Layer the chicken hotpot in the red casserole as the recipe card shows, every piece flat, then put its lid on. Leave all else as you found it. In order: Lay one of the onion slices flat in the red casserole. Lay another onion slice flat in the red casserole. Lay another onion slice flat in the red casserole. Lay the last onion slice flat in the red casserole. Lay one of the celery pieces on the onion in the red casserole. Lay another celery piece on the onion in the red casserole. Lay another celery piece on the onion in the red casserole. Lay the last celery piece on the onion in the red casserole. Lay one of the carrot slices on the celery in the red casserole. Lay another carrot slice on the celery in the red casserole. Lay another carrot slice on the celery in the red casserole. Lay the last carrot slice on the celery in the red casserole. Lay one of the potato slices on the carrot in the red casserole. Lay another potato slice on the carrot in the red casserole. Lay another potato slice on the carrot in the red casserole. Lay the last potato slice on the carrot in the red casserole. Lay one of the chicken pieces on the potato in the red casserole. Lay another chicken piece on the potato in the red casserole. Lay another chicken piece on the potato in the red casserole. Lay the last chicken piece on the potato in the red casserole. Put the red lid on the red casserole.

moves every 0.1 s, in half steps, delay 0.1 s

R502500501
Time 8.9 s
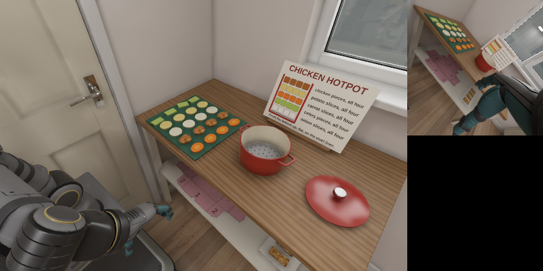C542 R465609298500600500565500576081t513490603i518589604m503590605e384564317

R502496501
R502486501e500488500
R501472503e500472500
R501458503e500456500
R501446503e500448500
R502434501e502446501
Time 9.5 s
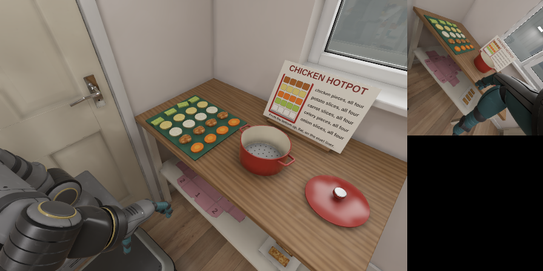C542 R465605298500600500565500576081t513490603i518589604m503590605e384561317

R502436501e502446501
R502442501e500448500
R501448503e500448500
R501448503e500448500
R501450503e500448500
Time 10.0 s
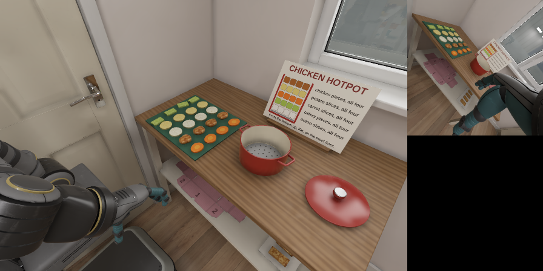C542 R465592298500600500565500576081t513490603i518589604m503590605e384549317

R502450501e500448500
R502450501e500448500
R502448501e500448500
R501446503e500448500
R501448503e500448500
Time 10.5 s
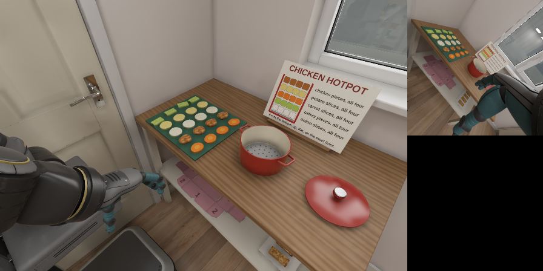C542 R465581298500600500565500576081t513490603i518589604m503590605e384538317

R502448501e500448500
R502450501e500448500
R502458501e500448500
R501470503e498456499
R501484503
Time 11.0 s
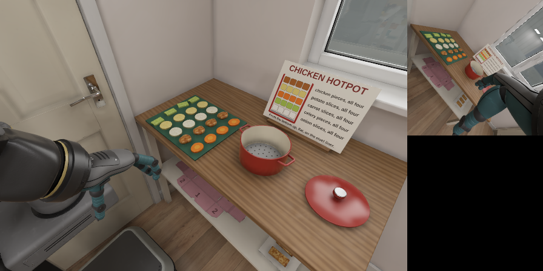C542 R465570298500600500565500576081t513490603i518589604m503590605e384527317

hold
hold
hold
B503498499
B511491496
B523483493
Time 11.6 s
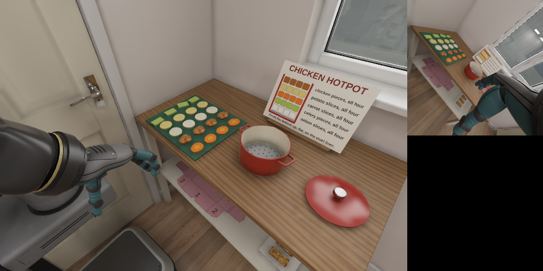C542 R465568298500600500565500576081t513490603i518589604m503590605e384524317

B534474489
B543468486
B548463484
B550461483
B550461483
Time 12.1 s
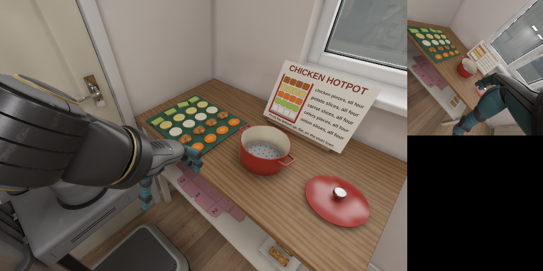C542 R486568299500600500568500573081t513490603i518589604m503590605e406524321

B547464485
B541469487
B532476490
B521484493
B510492496
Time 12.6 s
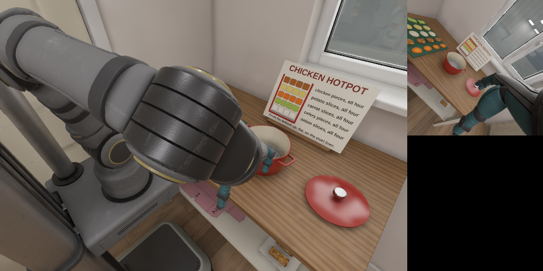C542 R513568299500600500572500570081t513490603i518589604m503590605e433524325

hold
hold
hold
hold
R504500501
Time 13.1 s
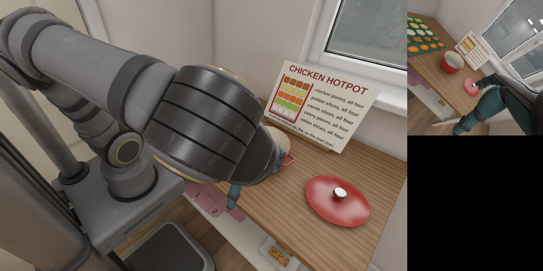C542 R515568298500600500572500569081t513490603i518589604m503590605e436524326

hold
hold
hold
R508498507498500499500
R523494520494498500500
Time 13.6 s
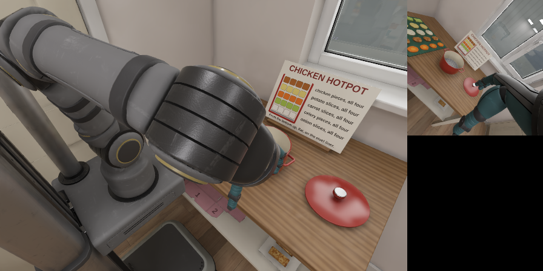C542 R515568298500600500572500569081t513490603i518589604m503590605e436524326

R546488545488496498500
R573484578482494498500
R598482616476492496500
R616486656473490493500
R624498701472486490500
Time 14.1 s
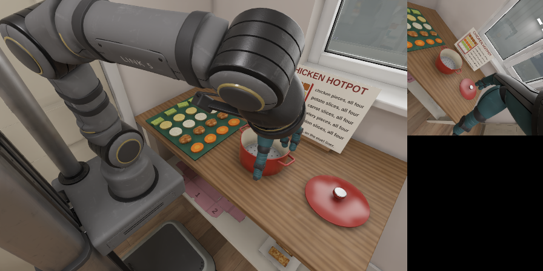C542 R528565312502599488570507571081t513490603i518589604m503590605e441522331

R620516744475482487500
R605540787479476487500
R576566822486472487500e556512597
R536596846495468490500e551520600
R487622853504466493500e545528598
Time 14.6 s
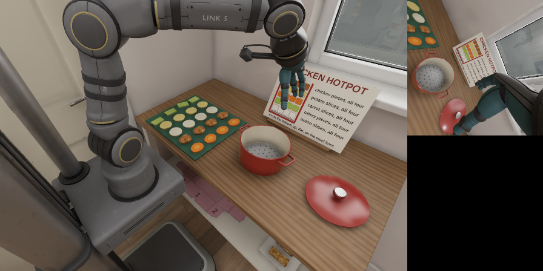C542 R551572368513595473559515579081t513490603i518589604m503590605e453522349

R439640845513466500500e539536598
R394648823517468506500e532540593
R361648791521470513500e525542587
R339636749525474519500e518542576
R333618705525478521500e514540564
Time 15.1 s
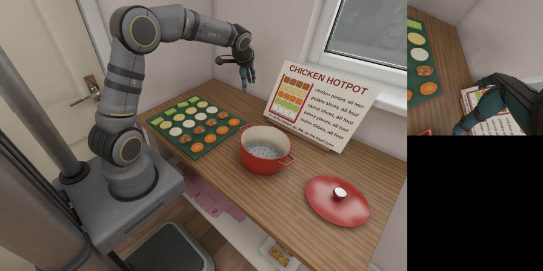C542 R534602437515598484539509592081t513490603i518589604m503590605e461530370

R342596660522484522500e510536550
R364572619518488521500e508530539
R399548580516492516500e506522525
R438526544509496510500
hold
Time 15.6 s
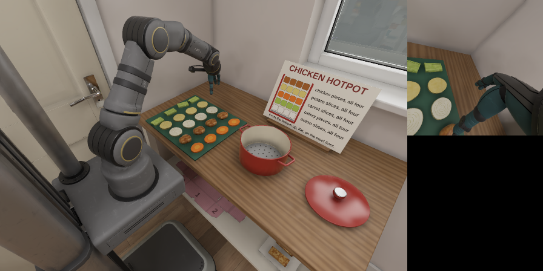C542 R504620467502600499528501596081t513490603i518589604m503590605e463537381

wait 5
R503498499
hold
hold
hold
R501518496t500504501i500496501m500496500
R502538494501500503500t500510501i500490501m500490500
